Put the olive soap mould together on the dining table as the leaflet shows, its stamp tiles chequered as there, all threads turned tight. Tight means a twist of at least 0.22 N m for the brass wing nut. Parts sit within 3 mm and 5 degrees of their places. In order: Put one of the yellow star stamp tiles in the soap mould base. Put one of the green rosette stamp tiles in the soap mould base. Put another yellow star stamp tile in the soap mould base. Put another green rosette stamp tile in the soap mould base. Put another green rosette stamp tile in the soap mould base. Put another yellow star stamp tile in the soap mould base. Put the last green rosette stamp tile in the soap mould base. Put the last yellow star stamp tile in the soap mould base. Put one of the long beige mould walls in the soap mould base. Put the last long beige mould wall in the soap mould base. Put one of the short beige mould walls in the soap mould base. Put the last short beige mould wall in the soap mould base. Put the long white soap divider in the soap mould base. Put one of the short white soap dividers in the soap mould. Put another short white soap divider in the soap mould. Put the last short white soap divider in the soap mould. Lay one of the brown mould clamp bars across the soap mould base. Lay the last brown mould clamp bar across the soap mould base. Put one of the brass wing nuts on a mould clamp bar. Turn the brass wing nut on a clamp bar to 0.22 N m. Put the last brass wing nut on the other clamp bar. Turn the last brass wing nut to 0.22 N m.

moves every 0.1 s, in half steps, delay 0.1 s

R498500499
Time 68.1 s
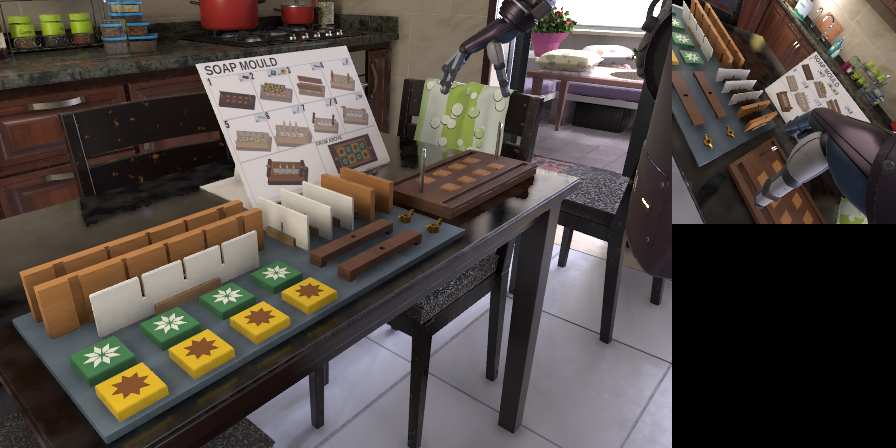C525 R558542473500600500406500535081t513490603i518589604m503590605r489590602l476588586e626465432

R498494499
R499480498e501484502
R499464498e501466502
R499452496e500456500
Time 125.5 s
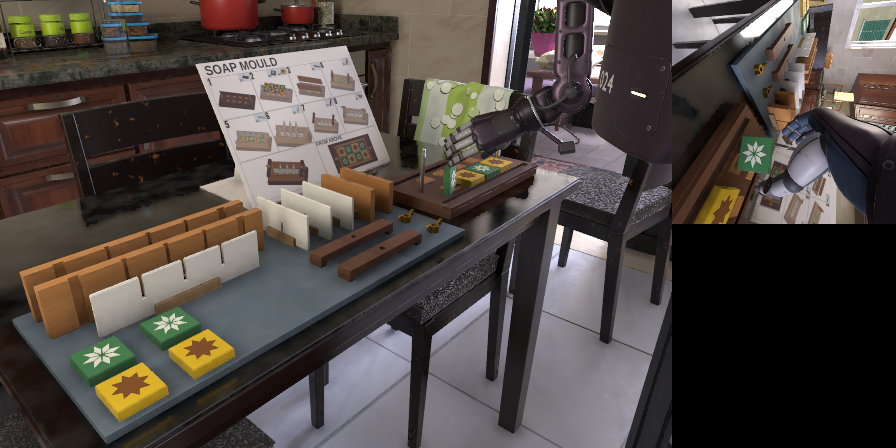C525 R560575484461565565414500449067t513500604i517579605m503579605r490579602l477580590e592480477

R495516504513478509500
R495514504510482507500
R495510504507488504500
R495508504505492503500
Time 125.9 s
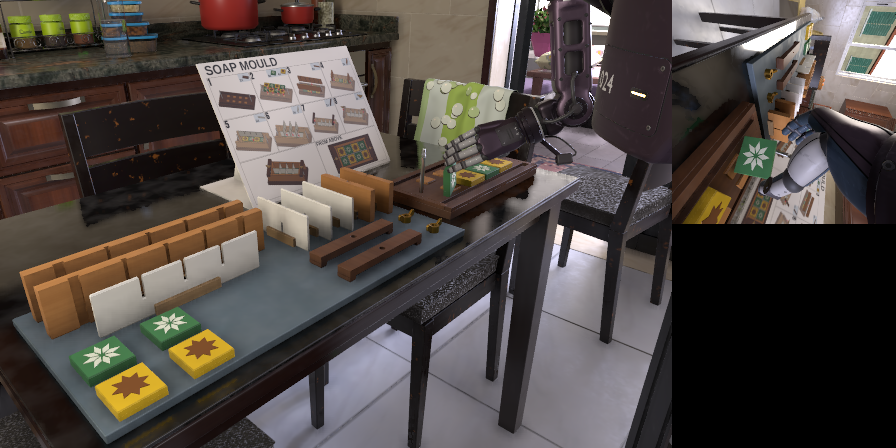C525 R559578484448558563423499437067t513500604i517579605m503579605r490579602l477580590e590485479

R496504501
R498502501
hold
hold
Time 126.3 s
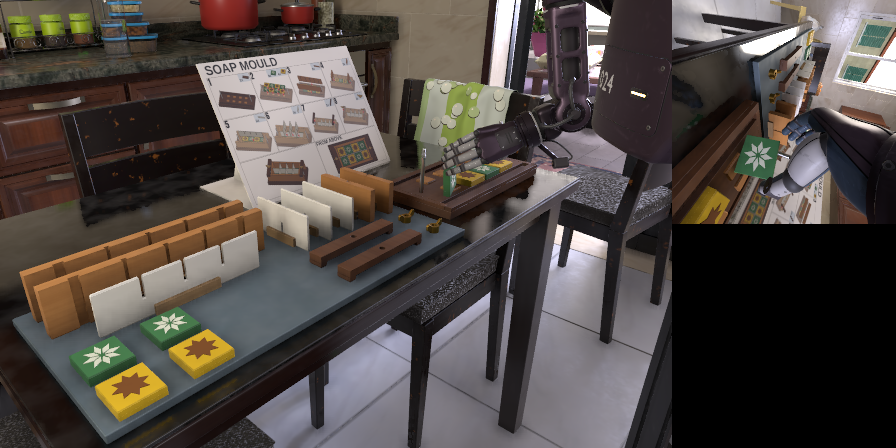C525 R559579485445556562425500434067t513500604i517579605m503579605r490579602l477580590e589487479

hold
R500500500504494499500
R500500500506488498500
R500502500508482500500
R502504501508478500500
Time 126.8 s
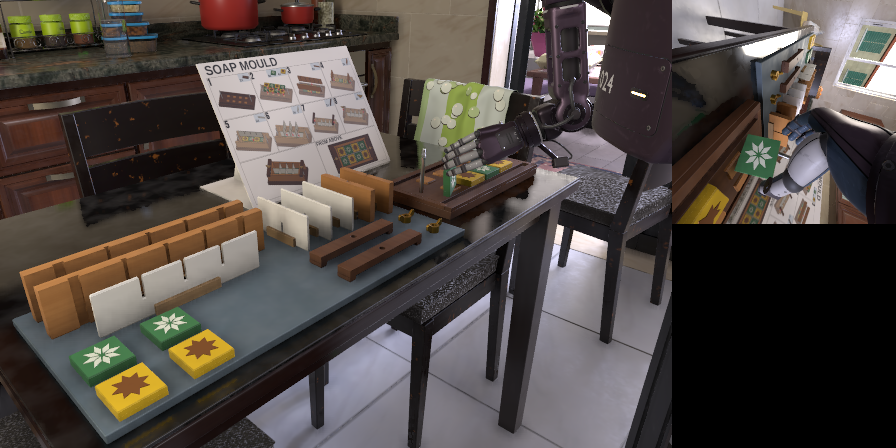C525 R559579485442554560429502430067t513500604i517579605m503579605r490579602l477580590e588488479

R502504501508478500500
R501502502508480500500
R501502504510480499500
R501504504511480501500
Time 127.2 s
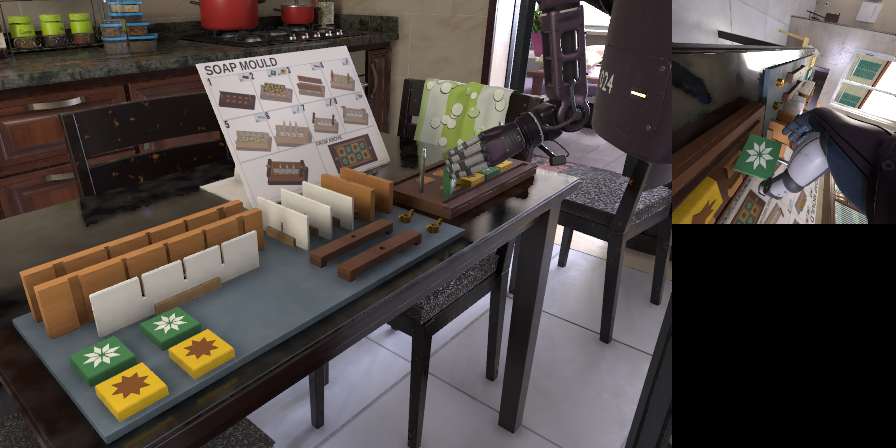C525 R559580486433551554440506421067t513500604i517579605m503579605r490579602l477580590e587489479

R499504502509480502500
R499504502507480502500
R497504503507482502500
R495506504507484502500
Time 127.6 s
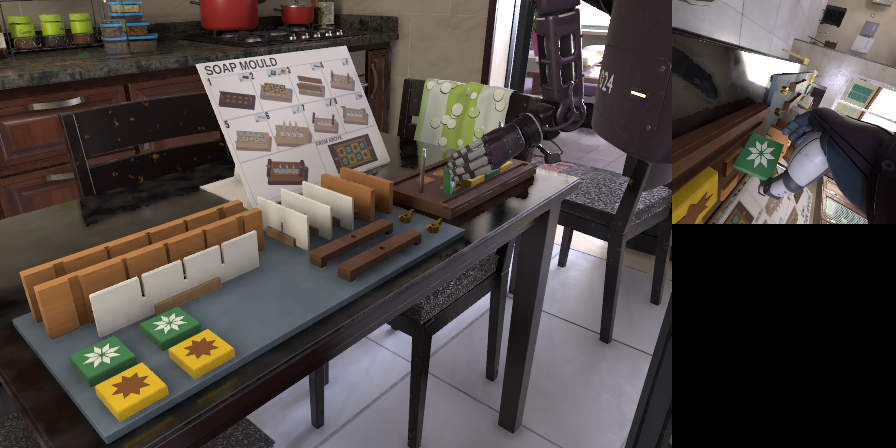C525 R559581487425547547452511413067t513500604i517579605m503579605r490579602l477580590e586491480

R490508507506486500500
R484510509504488501500
R480510510
R481508507502498501500
